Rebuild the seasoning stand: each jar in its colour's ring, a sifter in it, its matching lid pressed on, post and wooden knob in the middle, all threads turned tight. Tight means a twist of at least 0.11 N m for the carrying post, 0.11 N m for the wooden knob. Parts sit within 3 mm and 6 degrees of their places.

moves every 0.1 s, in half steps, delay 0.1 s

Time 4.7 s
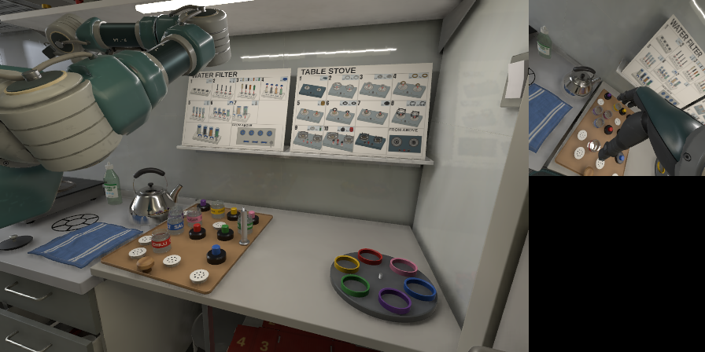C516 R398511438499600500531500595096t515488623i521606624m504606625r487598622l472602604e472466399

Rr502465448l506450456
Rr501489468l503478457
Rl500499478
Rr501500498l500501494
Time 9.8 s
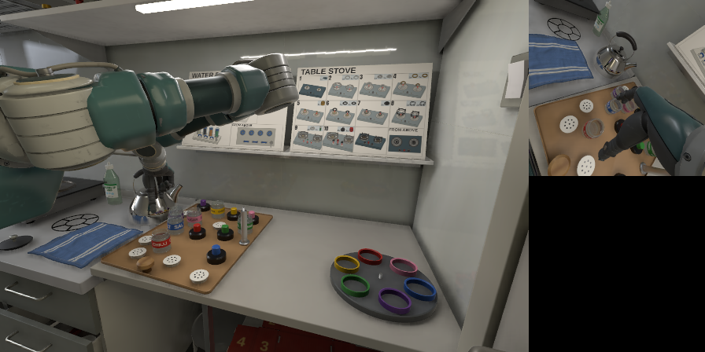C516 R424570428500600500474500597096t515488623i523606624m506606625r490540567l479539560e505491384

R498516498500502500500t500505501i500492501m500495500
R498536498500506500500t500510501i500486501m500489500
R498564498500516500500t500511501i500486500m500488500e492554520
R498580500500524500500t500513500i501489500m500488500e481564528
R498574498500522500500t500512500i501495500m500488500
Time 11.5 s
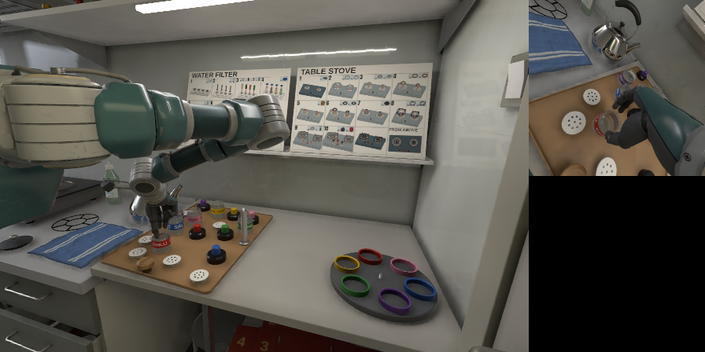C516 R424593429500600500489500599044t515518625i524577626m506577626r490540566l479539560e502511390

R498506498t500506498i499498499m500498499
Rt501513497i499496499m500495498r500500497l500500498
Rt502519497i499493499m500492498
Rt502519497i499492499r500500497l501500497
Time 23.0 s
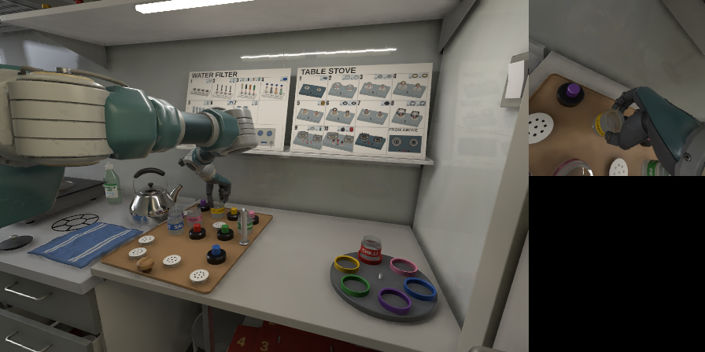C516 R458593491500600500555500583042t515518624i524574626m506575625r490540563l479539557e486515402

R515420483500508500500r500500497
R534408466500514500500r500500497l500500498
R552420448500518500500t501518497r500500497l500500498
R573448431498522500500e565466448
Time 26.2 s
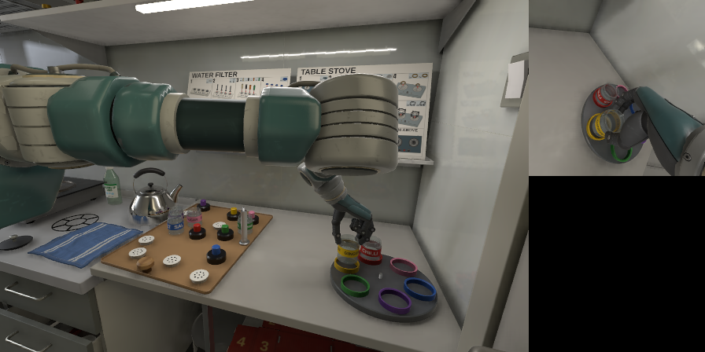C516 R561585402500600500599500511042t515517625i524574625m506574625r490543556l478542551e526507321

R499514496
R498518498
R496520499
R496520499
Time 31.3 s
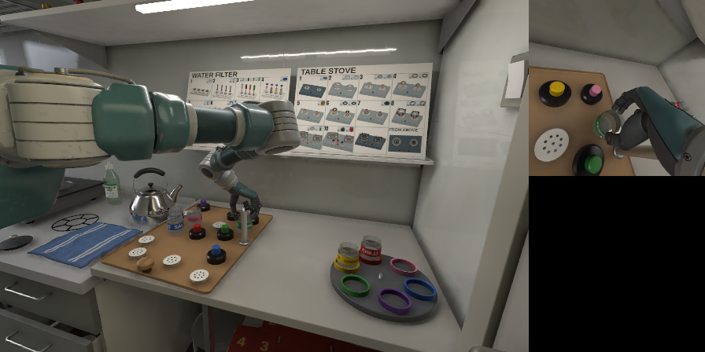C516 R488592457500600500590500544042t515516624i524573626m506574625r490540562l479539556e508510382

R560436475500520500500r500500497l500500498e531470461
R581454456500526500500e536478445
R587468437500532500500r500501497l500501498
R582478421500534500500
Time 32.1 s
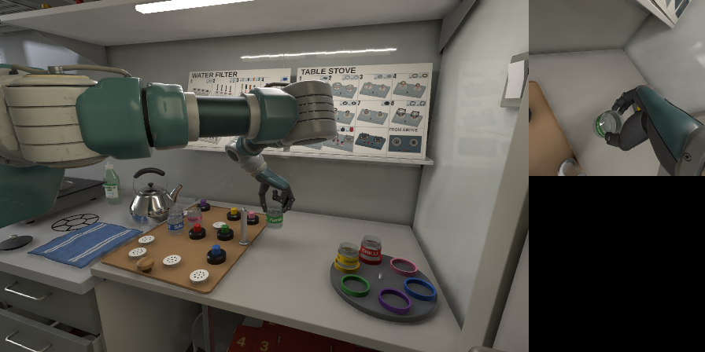C516 R517578434499600501600501508042t515516624i523573626m506574625r490541557l478541551e522504356

R570484407498534498500r500501499e520492420
R570484407498534500500e516490419
R570484407500534500500e512494420
R570484407500532500500
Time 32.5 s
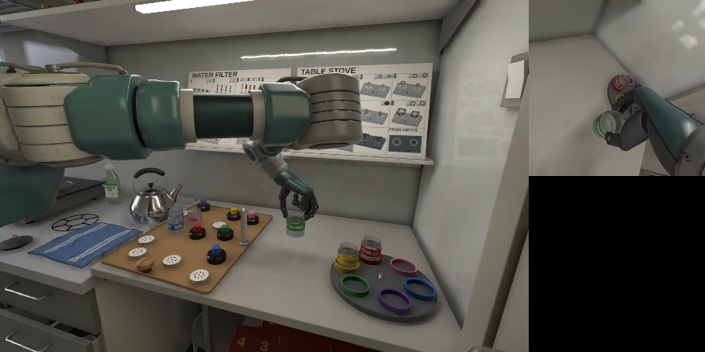C516 R531575415500600500599500485042t515516624i523573626m506574625r490542556l478541551e526503339

R570482407500532500500
R571486409498532498500
R573494409498534498500
R569506412500532498500
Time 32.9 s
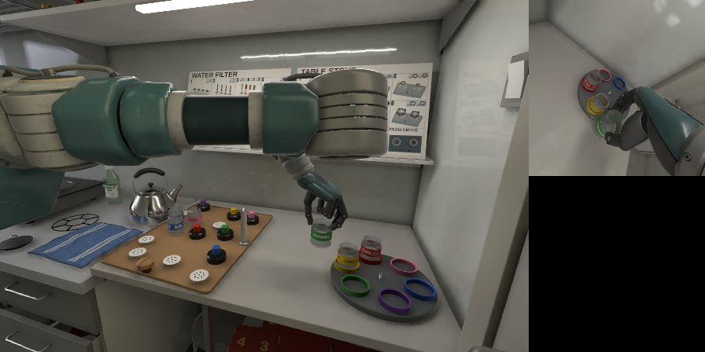C516 R546572397500600500593500463042t515516624i523573626m506574625r490542556l478541551e526505324

R561530420500530500500
R548552435500524500500
R530558459500516500500
R512548481500506498500
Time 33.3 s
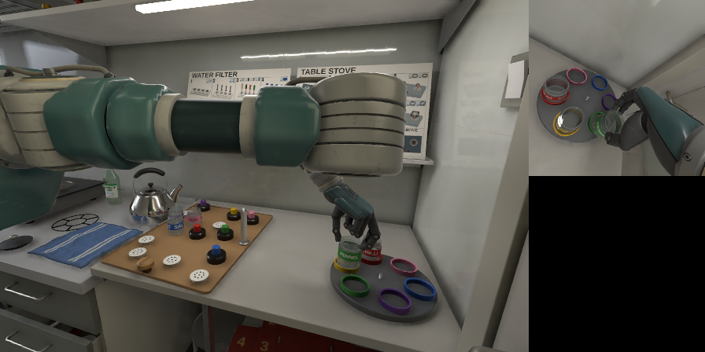C516 R557578383499600500585501447042t515516624i523573626m506574625r490542556l478541551e525507317

R501526496
R496510499
hold
hold
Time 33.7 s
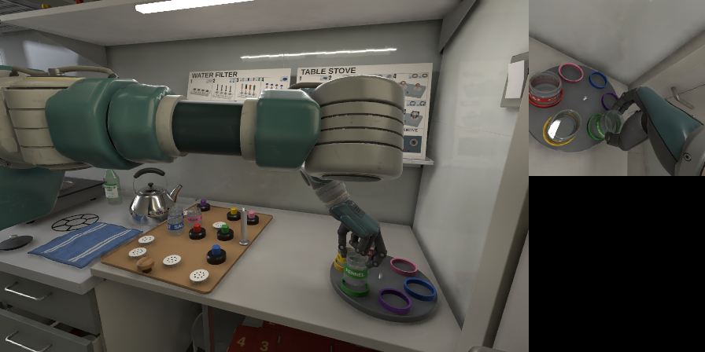C516 R559585381500600500583500445042t515516624i523573626m506574625r490542556l478541551e525508317

hold
R502502498t500518497i499491498m501491498r500501500
R504508497
R502516498
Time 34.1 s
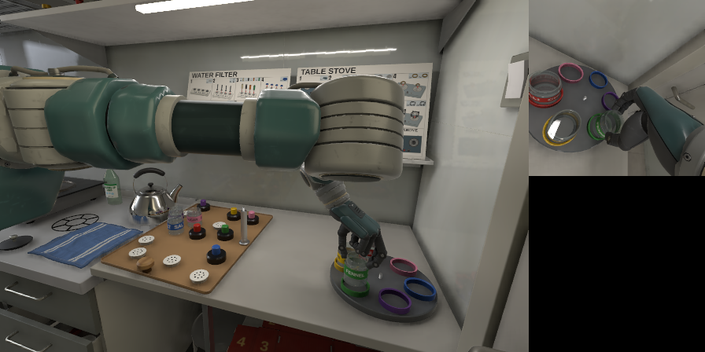C516 R559586380500600500583500445042t514516624i523573625m507574626r490543556l478541551e525508318

R500522498
R498522498
R498518498
hold
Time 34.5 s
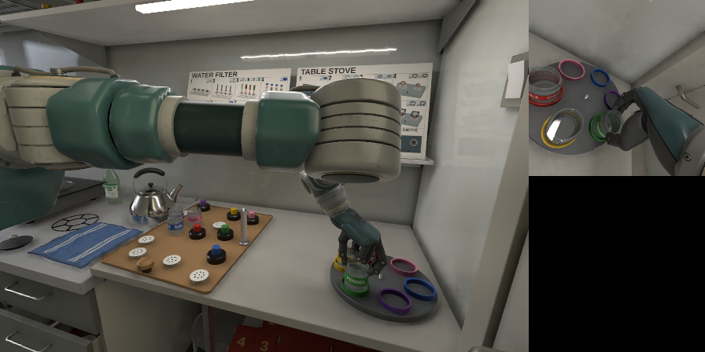C516 R560590380500600500583500445042t514516624i523573625m507574626r490543556l478541551e525508319

hold
hold
Rt502514498i499494499m499493498
R498496498t501505500i500498500m500498500
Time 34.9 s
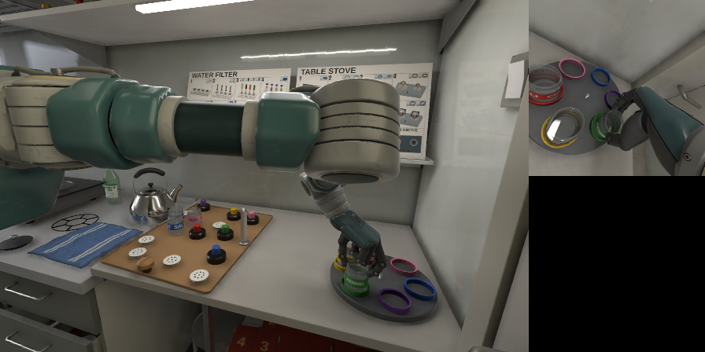C516 R560591380500600500583500445042t514516624i523572625m507573626r490543556l478541551e525508319

R498494498t500499500i500501500m500501500
R496490499i500501500
R492476502t500499500i500502500m500502500
R484458503500498500500t500498500i500502500m500502500
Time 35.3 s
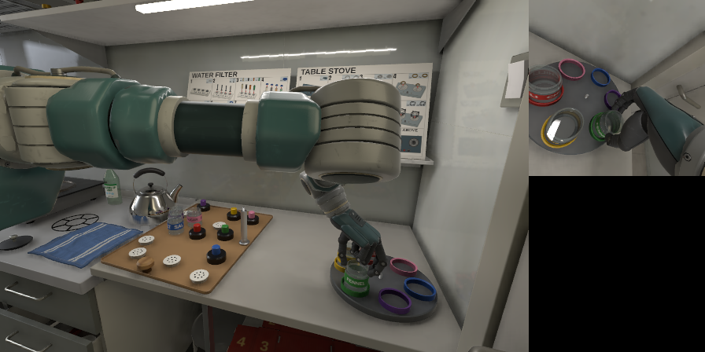C516 R559590380500600500583500445046t514514624i524574626m507575626r490543556l478541551e525508319

R462442512500492500500t500495500i500507500m500507500r500499501l500499501
R433438522500486500500t500494500i500509500m500509500r500500503l501498503
R407452536500476500500t501497500r500499504l500498505e503492505
R395474543500470500500e504492520
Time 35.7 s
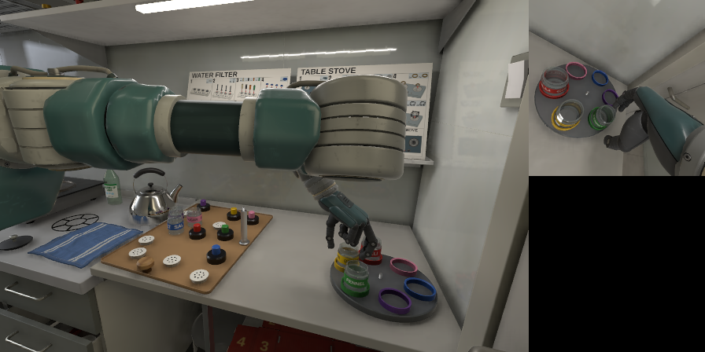C516 R548578385500600500588500453060t514509624i524583626m507584626r490542559l479539554e525507317

R387494544500466500500r500497504l500500502e507494531
R386502542500466500500r500498504l501500502e507496542
R386506542500466502500r500498503e507496552
R386506542500466502500r500500502l500500502e502498559
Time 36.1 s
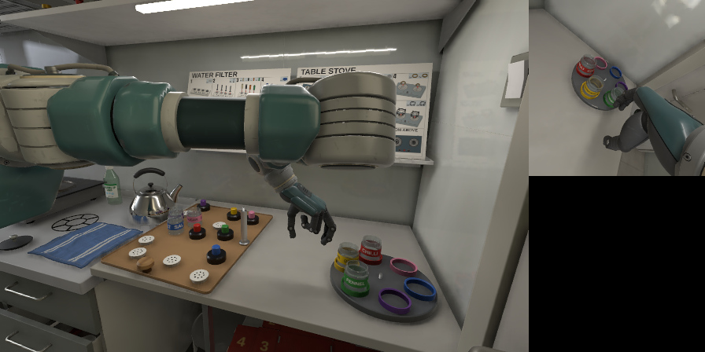C516 R526578394501600500597500475061t515509624i524584626m507585626r490540564l479539557e526506326

R384506541500466500500r500500502l500500502e498496568
R384504541500466500500e496498578
R387504544500466500500l501500502e493500585
R387506544498466502500e483500594
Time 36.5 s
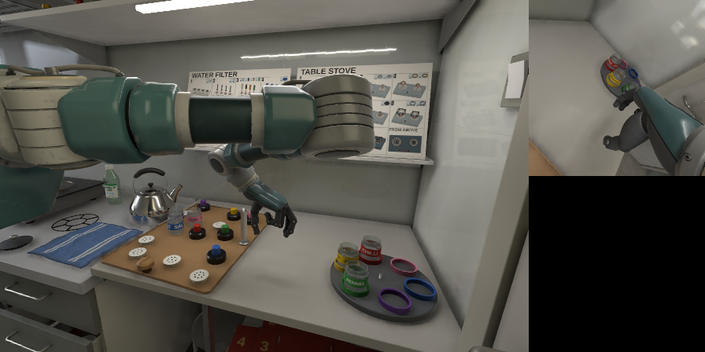C516 R503579403501600500600499498061t515509624i524584626m507585626r490540566l479539559e525505342

R390506550498466502500
R393504553500466500500
R396506559500466500500
R397504565500466502500e459500597
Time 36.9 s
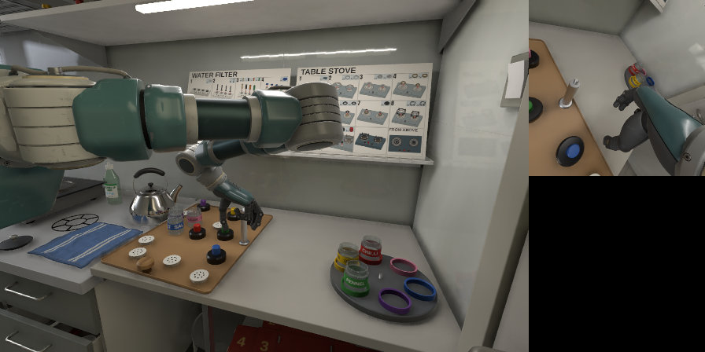C516 R485580413501600500598499519061t515509624i524584626m507585626r490540566l479539560e522506358

R403506572500466502500e452498594
R408504577502466500500e449498586
R411506580502466500500e447504579
R413504582500466500500
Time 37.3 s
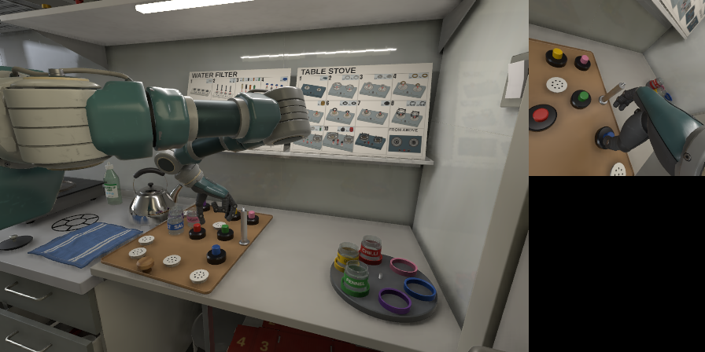C516 R466582428500600500591500542061t515509624i524584626m507585626r490540566l479539560e512506378

R413504584500466502500
R413504584500466502500e441502559
R413506584502466502500e438502556
R413506584502466500500e437504552
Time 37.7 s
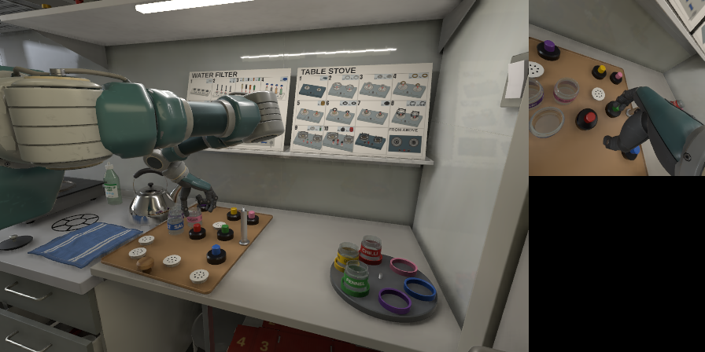C516 R449583445500600499578501562061t515509624i524584626m507585626r490540566l479539560e500507392

R413508584502466500500e435506549
R415506583502466500500
R415508583502472502500
R420514578502478502500
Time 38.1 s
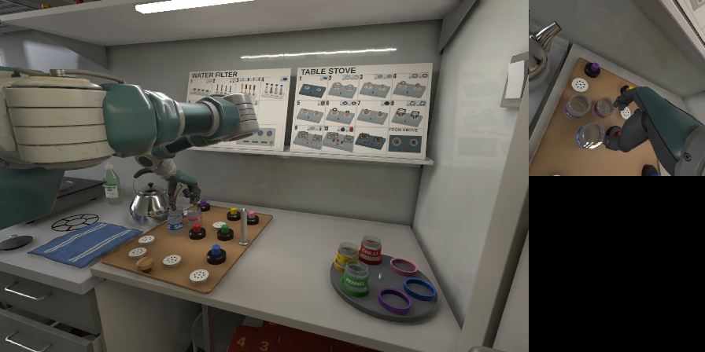C516 R430585465500600500560500580061t515509624i524584626m507585626r490540566l479539560e482509405

R439520560502486500500e435520530
R461522537e451514521
R481516516
hold
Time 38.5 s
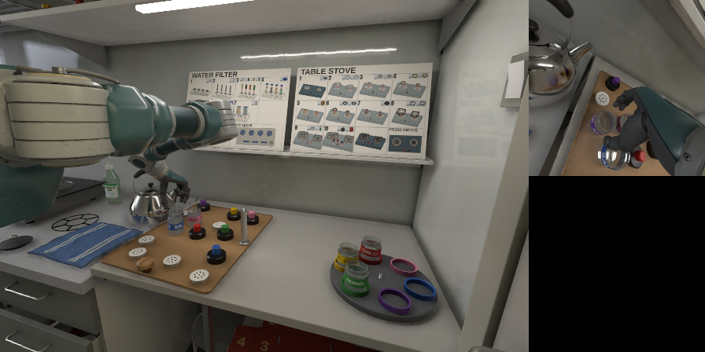C516 R421588474501600500555500583061t515509624i524584626m507585626r490540566l479539560e473511409

hold
hold
hold
R500516500t500503500i500498500m499497500
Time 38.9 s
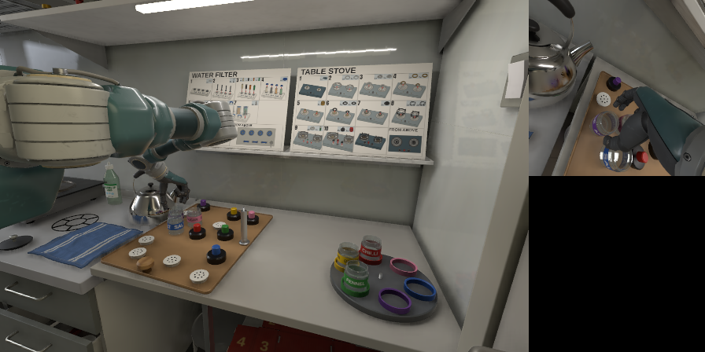C516 R421589474500600500555500583061t515509624i524584626m507585626r490540566l479539560e472512409

R502532502t500505500i500496500m499495500
R502534502t500505500i500495500m500494500
R500520500500500500500t500505500i500495500m500494500
R498508498t500504500i500495500m500494499
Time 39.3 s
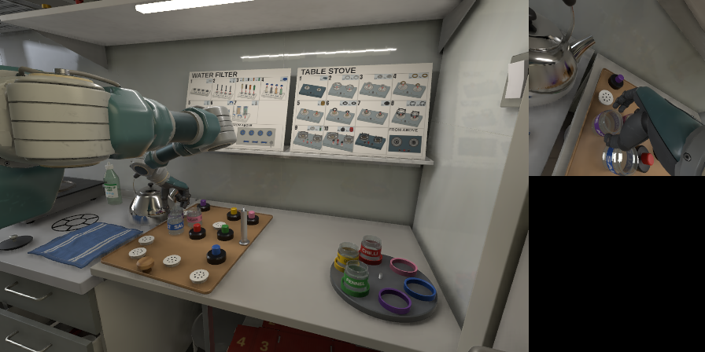C516 R421594475500600500555500583049t515514624i524579626m506578626r490540566l479539560e472516409

Rt500504500i500495500m500494500
Rt500504500i500495500m500494500
Rt500502500i500498500m500499500
Rt501510499i500497499m500497498r500501499l500500498
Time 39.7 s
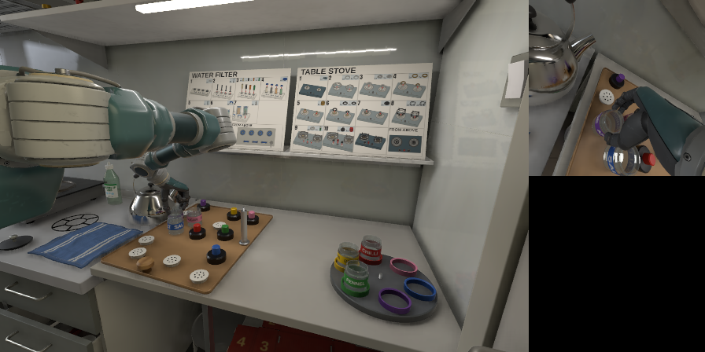C516 R421594475500600500555500583045t515515625i524575626m506575626r490540566l479539560e472516409

R498498498t501517497i499494498m500494497r500500497l500500497
R498490498t501518497i499492499m500492498
R498478498t501518497i499490499m500491498r500500497l501500497
R500448498500502500500r500500497
R501420496500506500500i499490498r500500497l501501498e510454500
